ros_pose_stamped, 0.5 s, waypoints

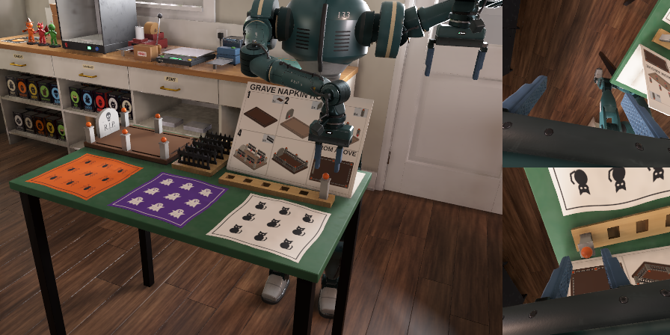R 503 76 119, -1 -1 -100, -16 -99 1, 44. L 374 371 373, 0 0 -100, 0 -100 0, 110. Base. Camera 1658 128 634, -88 -21 -42, -24 97 2
right_pose: {position: {x: 0.5034, y: 0.0763, z: 0.1185}, orientation: {x: 0.997, y: -0.081, z: -0.003, w: 0.003}}
right_gripper: {position: 0.0438}
left_pose: {position: {x: 0.3739, y: 0.3710, z: 0.3734}, orientation: {x: -1.000, y: -0.001, z: 0.000, w: 0.000}}
left_gripper: {position: 0.1100}
base: {forward: 0.0000, left: 0.0000, turn_left: 0.000}

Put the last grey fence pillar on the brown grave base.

right_pose: {position: {x: 0.5023, y: 0.0754, z: 0.0551}, orientation: {x: 0.997, y: -0.081, z: -0.002, w: 0.003}}
left_pose: {position: {x: 0.3740, y: 0.3710, z: 0.3734}, orientation: {x: -1.000, y: -0.001, z: 0.000, w: 0.000}}
base: {forward: 0.0000, left: -0.0001, turn_left: 0.000}
